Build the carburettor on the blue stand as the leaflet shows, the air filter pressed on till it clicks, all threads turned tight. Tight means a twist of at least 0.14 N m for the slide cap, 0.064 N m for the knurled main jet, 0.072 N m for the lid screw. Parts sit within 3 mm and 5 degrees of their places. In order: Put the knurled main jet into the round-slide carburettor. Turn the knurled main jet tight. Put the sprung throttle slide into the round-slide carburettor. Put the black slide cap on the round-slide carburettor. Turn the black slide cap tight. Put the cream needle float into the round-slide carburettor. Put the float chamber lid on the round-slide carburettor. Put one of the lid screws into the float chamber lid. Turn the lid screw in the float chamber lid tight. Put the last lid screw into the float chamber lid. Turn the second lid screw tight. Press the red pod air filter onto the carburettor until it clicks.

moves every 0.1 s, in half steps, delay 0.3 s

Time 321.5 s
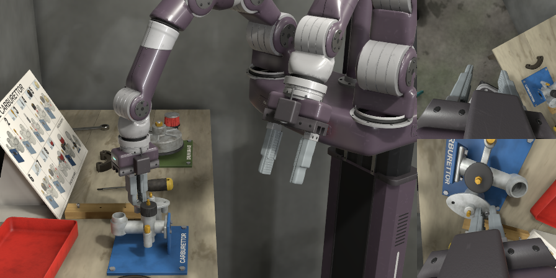C523 R459668558500600500420500440013e490556588 L530611473475591466420500560049e578518538

R500500502498386500500
R500500502500386500500
R500500502500392498487
R502500502500432498500
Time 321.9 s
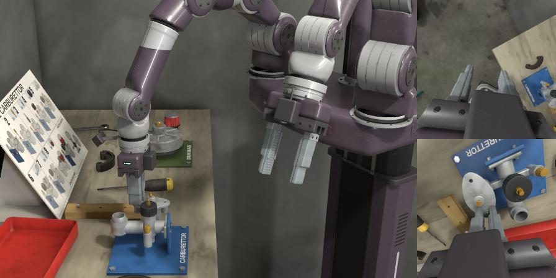C523 R459668558500600500481500402013e490556588 L530611473475591466420500560049e578518538

R502500502500474500500
hold
R502500502500508500500
R502500502500548500500
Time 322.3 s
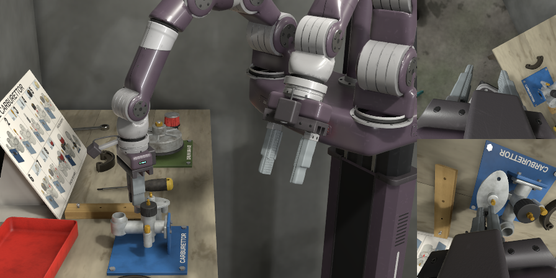C523 R459668558501600500551500414008e490557588 L530611473475591466420500560049e578518538

R502500502500590500500
R502500502500612502500
R502500502500616502500
R502500502500616500500
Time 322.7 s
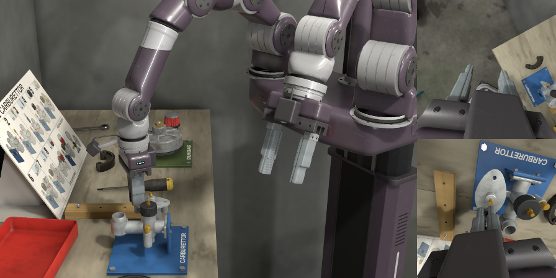C523 R458668558500600500531500405008e490557588 L530611473475591466420500560049e578518538

R502500502500616500500
R502500502502614500500
R502500502502616500500
R502500502500616502500
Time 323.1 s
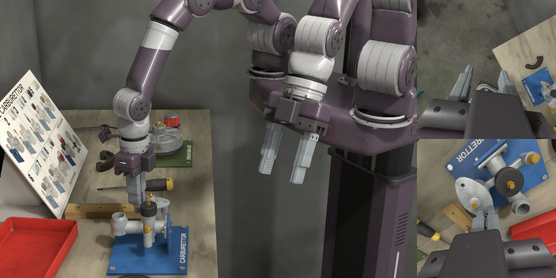C523 R458668558500600500451500413008e490556588 L530611473475591466420500560049e578518538

R500500502500616502500
R500500502502616500500
R500500502502616500500
R500500502500616502500
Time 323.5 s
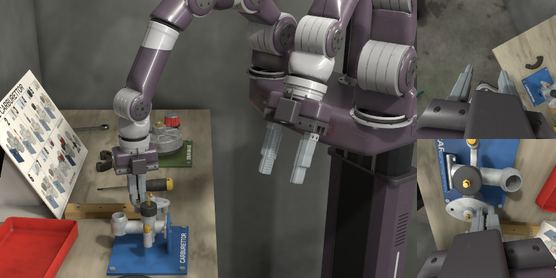C523 R459668558499600500402499479008e490556588 L530611473475591466420500560049e578518538

R500500502500614502500
R500500502500614502500
R500500502500614502500
R500500502500614502500
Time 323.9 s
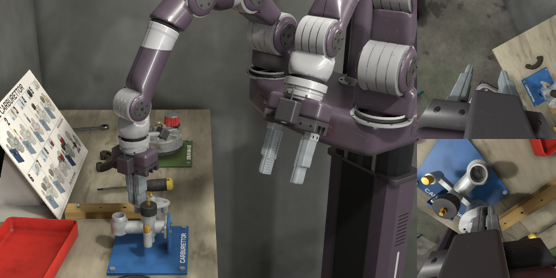C523 R459668558500600501413499550008e490557588 L530611473475591466420500560049e578518538

R500500502500616500500
R500500502500616500500
R500500502502616502500
R500500502502614502500
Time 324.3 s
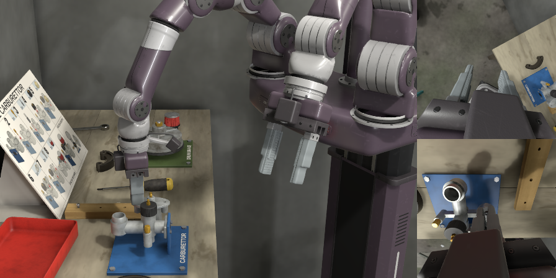C523 R459668558500600501488499599008e490557587 L530611473475591466420500560049e578518538

R500500502500614502500
R500500502500614502500
R500500502500614502500
R500500502500614500500
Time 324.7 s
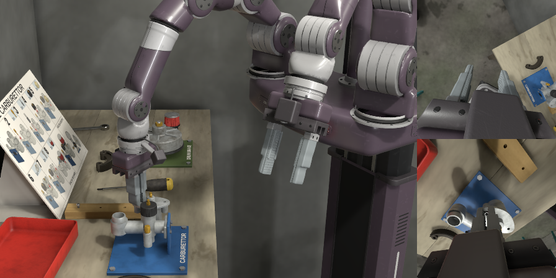C523 R459668558500600501566499575008e490557587 L530611473475591466420500560049e578518538

R501500504500614500500
R501500504500616502500
R501500504502608502500
R501500504502568500500
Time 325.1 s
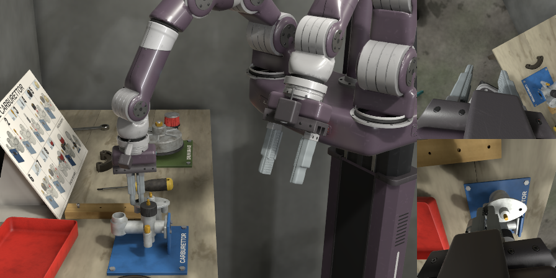C523 R459668558501600500600499501008e490557588 L530611473475591466420500560049e578518538

R503500503500526500500
hold
hold
R503500503502498500510
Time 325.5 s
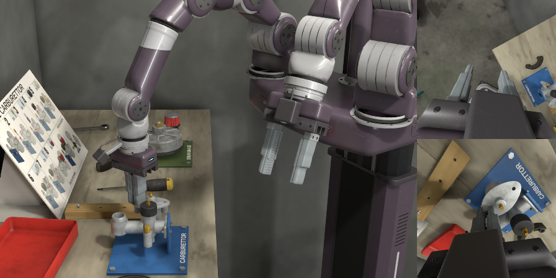C523 R459668558501600500583499444008e490557588 L530611473475591466420500560049e578518538

R503500503502498500505
hold
R500500502
R500500500500492500500
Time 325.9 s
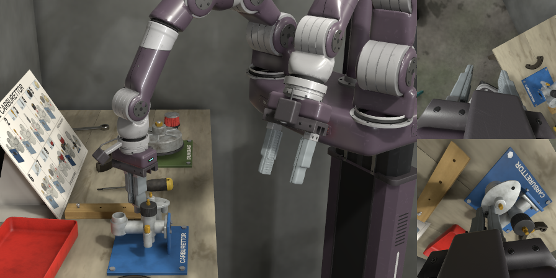C523 R459668558500600500582500442010e490557588 L530611473475591466420500560049e578518538

R500498500498454500500
R500498502498410498500
R500498502500390498500
R500498502500384498500
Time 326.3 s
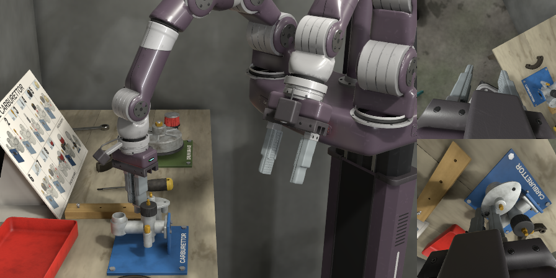C523 R459668558500600501585500447013e490557588 L530611473475591466420500560049e578518538

R500498502498386498500
R500498502498384498500
R500498502498384500500
R502498502500384500500
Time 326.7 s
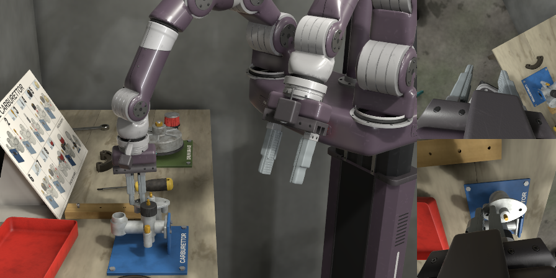C523 R459668558501600501597499523013e490557588 L530611473475591466420500560049e578518538

R502498502500386498500
R500498502500386498500
R500498502500384498500
R500498502500386498500
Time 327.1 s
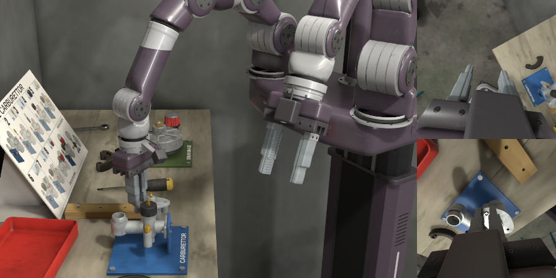C523 R459668558500600501548499588013e490557588 L530611473475591466420500560049e578518538

R500498502498384498500
R500498502498386498500
R502498502500386500500
R502498502500386500500
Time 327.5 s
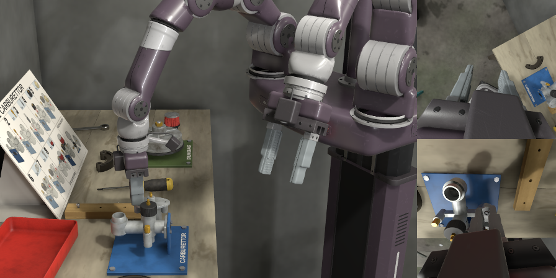C523 R459668558500600501467499594013e490557587 L530611473475591466420500560049e578518538

R500498502500386498500
R500498502500384498500
R500498502498386498500
R500498502498386500500
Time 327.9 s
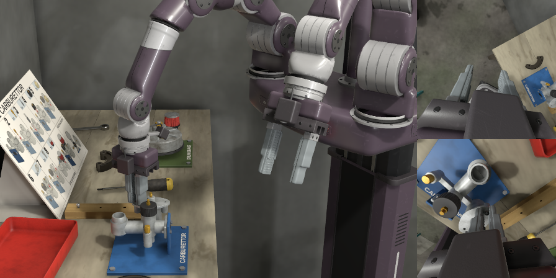C523 R459668558500600501408499539013e491556587 L530611473475591466420500560049e578518538

R500498502498384500500
R502498502500386500500
R502498502500386498500
R500498500500384498500
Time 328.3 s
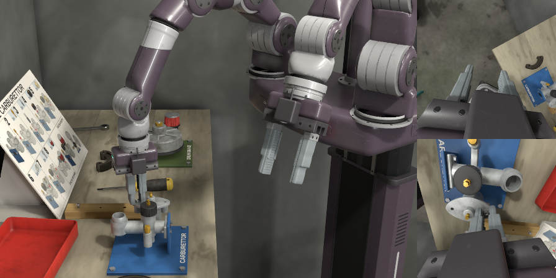C523 R459668558500600500410500457013e490556588 L530611473475591466420500560049e578518538

R500498502498386498500
R500500502498386500500
R502500502498384500500
R502500502500392500487
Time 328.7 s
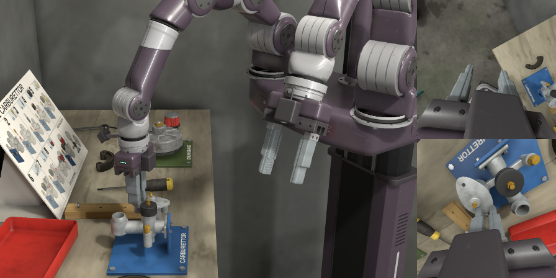C523 R459668558500600500461500408013e490556588 L530611473475591466420500560049e578518538

R500498502500432498500
R500498502
R500498502500496500500
R500498502500508502500
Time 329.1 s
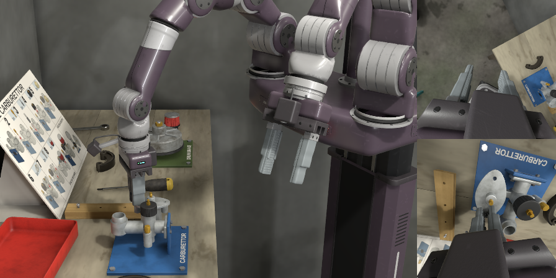C523 R459668558500600500547500412008e490556588 L530611473475591466420500560049e578518538

R500498502500546502500
R500498502500590502500
R500498502500612502500
R500498502500614502500
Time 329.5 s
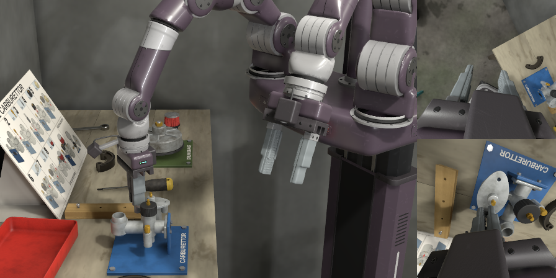C523 R459668558500600500546500411008e490557588 L530611473475591466420500560049e578518538

R500498502500614502500
R500498502500614502500
R500498502500614502500
R500498502500616500500
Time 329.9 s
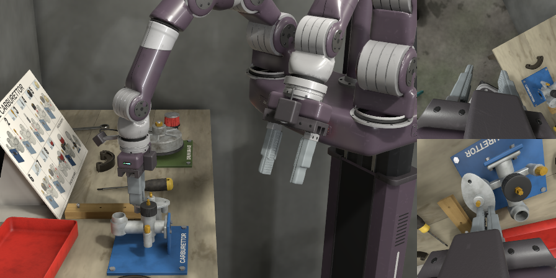C523 R459668558500600500469500405008e490557588 L530611473475591466420500560049e578518538

R500498502500616500500
R500498502500614502500
R500498502502614502500
R500498502500614500500
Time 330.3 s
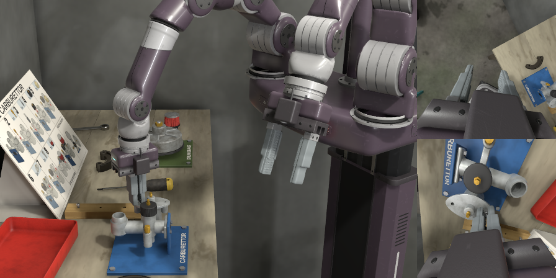C523 R459668558500600500409500460008e490556588 L530611473475591466420500560049e578518538

R500498502500616502500
R501498504500614502500
R501498504500616502500
R501498504500616500500
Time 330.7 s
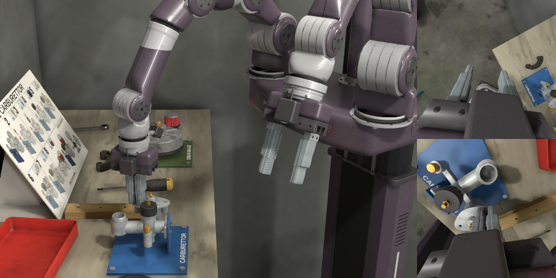C523 R459668558500600500408500540008e490557588 L530611473475591466420500560049e578518538

R500498502500616500500
R502498502502616502500
R502498502502614502500
R502498502500616502500
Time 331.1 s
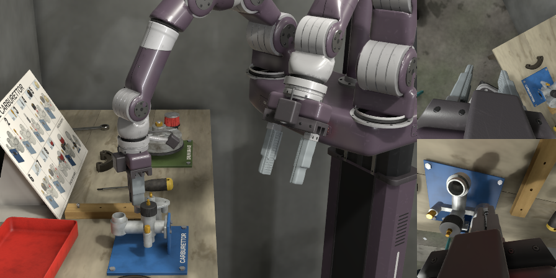C523 R459668558500600501469499595008e490557588 L530611473475591466420500560049e578518538

R502498502500616502500
R502498502500614500500
R502498502500614500500
R502498502500616502500
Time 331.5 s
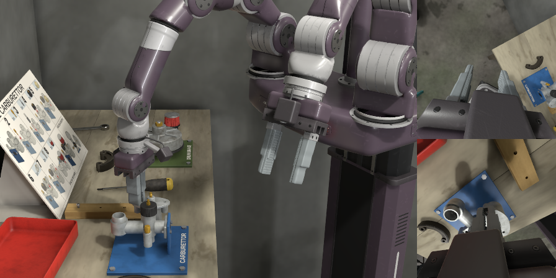C523 R459668558500600501540499592008e490557587 L530611473475591466420500560049e578518538

R502498502500616502500
R502498502500614502500
R500498502500614500500
R500498502500608500500
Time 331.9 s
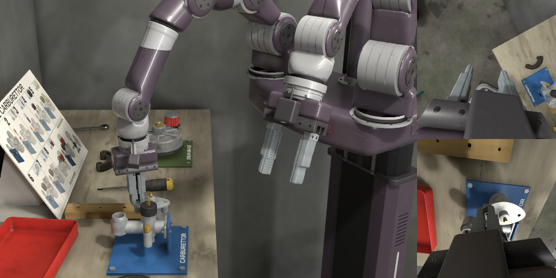C523 R459668558500600501598499521008e490557588 L530611473475591466420500560049e578518538

R500498502502570500500
hold
R500498502500504500500
hold
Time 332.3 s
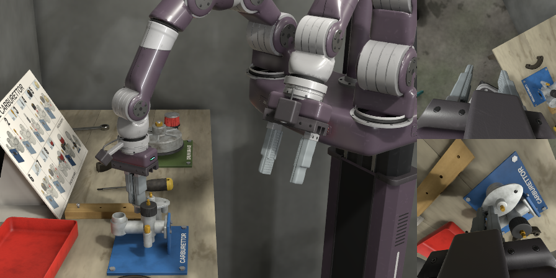C523 R459668558501600500585499447008e490557588 L530611473475591466420500560049e578518538

hold
R500498502500500502510
R500498502500500502505
R502498502500492500500
R502494502500458498500
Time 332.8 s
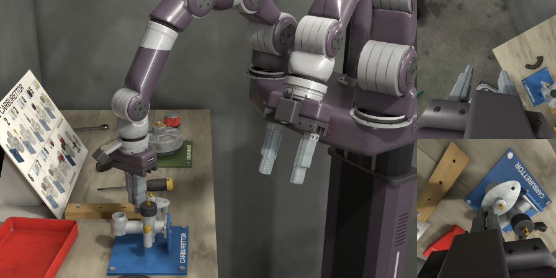C523 R459668558501600500582499442008e490557588 L530611473475591466420500560049e578518538

R502490502498422498500
R500492502498404500500
R500498502500398500500
R500500502500396498500
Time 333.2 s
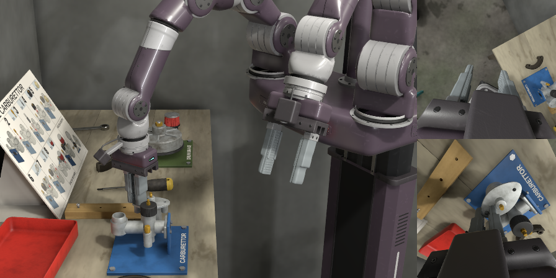C523 R459668558501600501588500453013e490557588 L530611473475591466420500560049e578518538

R500500502500398498500
R500498502498398498500
R502498502498400498500
R502500502500398500500
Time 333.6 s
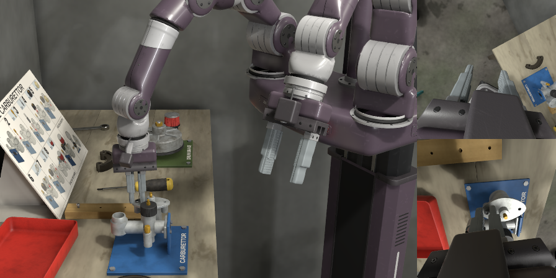C523 R459667558501600501597499523013e490556588 L530611473475591466420500560049e578518538

R500500502500398500500
R500500502500400498500
R500500502500398498500
R500502502500398498500
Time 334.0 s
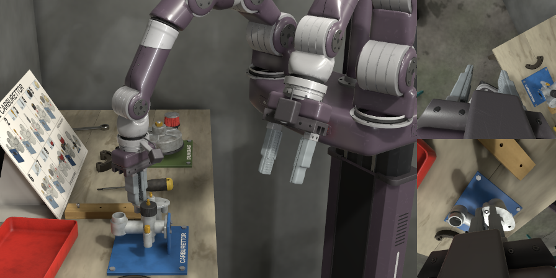C523 R459668558500600501556499583013e491556588 L530611473475591466420500560049e578518538

R500504502498398498500
R500504502498398500500
R502504502500406500487
R503504503500438500500
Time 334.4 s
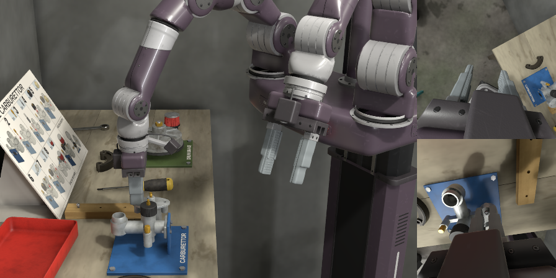C523 R459668558500600501496499600013e490557587 L530611473475591466420500560049e578518538

hold
hold
R503504503502508498500
R503504503502538500500
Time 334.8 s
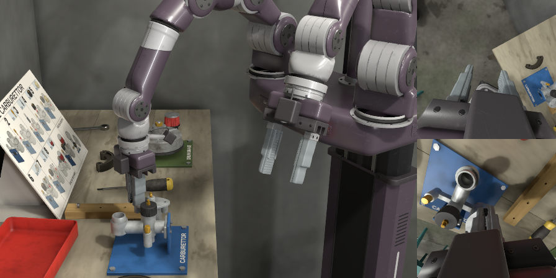C523 R458668558499600500431499572008e490557587 L530611473475591466420500560049e578518538

R503504503502572500500
R503504503500590500500
R503504503500596500500
R503504503500596500500
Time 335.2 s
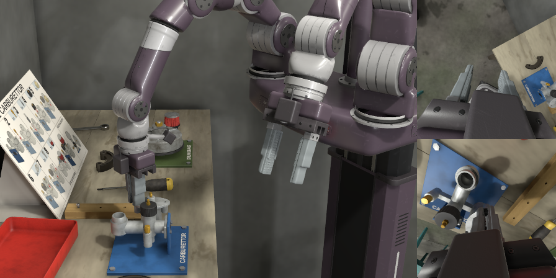C523 R458668558500600501437499578008e490557587 L530611473475591466420500560049e578518538

R505504503502594500500
R505504503502594500500
R504504501502596502500
R504504501500596502500
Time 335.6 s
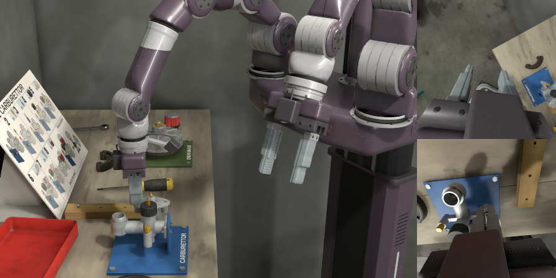C523 R458668558500600501498499600008e490557588 L530611473475591466420500560049e578518538

R504504501500594500500
R504504501500584500500
R504504499500578500500
R502504500500574500500
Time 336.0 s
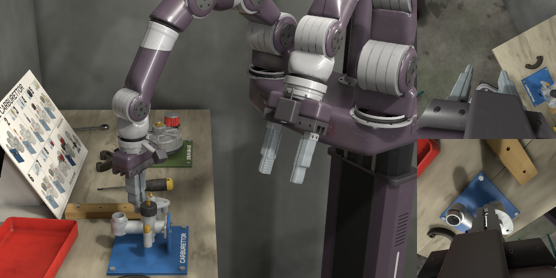C523 R458668558500600501561499579008e490557587 L530611473475591466420500560049e578518538

R502504500500572500500
R502504500500572500500
R502504500500572500500
R502504500500572500500
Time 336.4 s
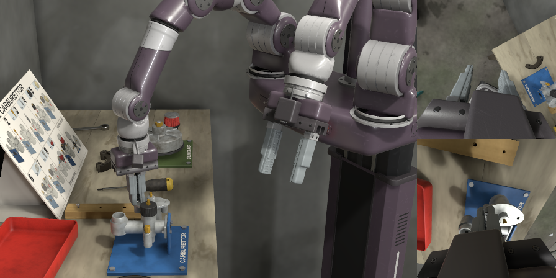C523 R458668558500600501594499534008e490557588 L530611473475591466420500560049e578518538

R500504502500574502500
R500504502500574502500
R502504502500568500500
R502504502500544500500
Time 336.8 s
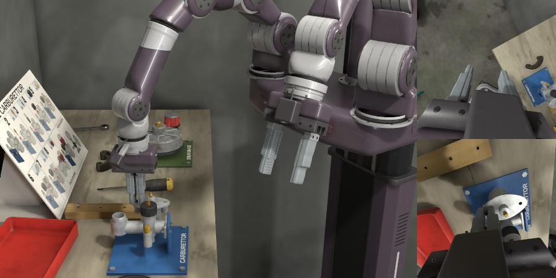C523 R459668558501600500599499485008e490557588 L530611473475591466420500560049e578518538

R503504503500520500500
hold
hold
R503504503500502498510
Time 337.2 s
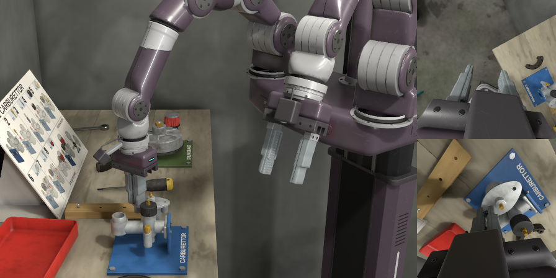C523 R458668558500600500583500445008e490557588 L530611473475591466420500560049e578518538

R503504503500502498505
hold
hold
R503504503502494500500
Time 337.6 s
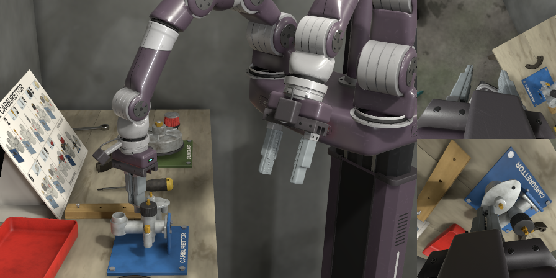C523 R458668558500600500582500443008e490557588 L530611473475591466420500560049e578518538

R503500503500456500500
R503496503500416500500
R503496503500394498500
R500496502500388498500
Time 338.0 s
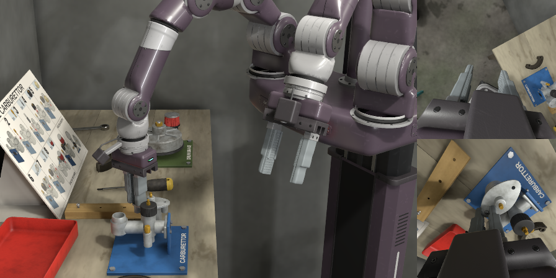C523 R458668558501600500583500444013e490557588 L530611473475591466420500560049e578518538

R500498502498388498500
R500498502498390498500
R500500502500390500500
R500502502500390500500
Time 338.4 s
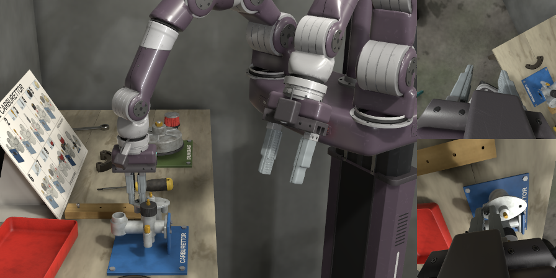C523 R459668558501600501599499511013e490557588 L530611473475591466420500560049e578518538

R502504502500390498500
R502504502500396498487
R502504502500432498500
R502504502500474500500
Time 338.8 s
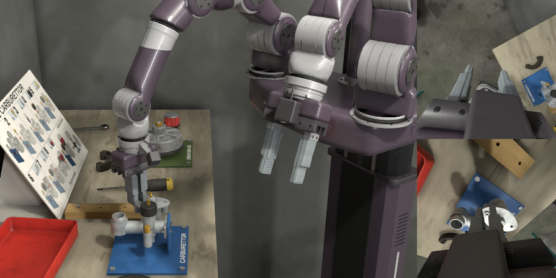C523 R459668558500600501561499579013e490557588 L530611473475591466420500560049e578518538

hold
R502504502500506500500
R502504502500530498500
R502504502500554500500
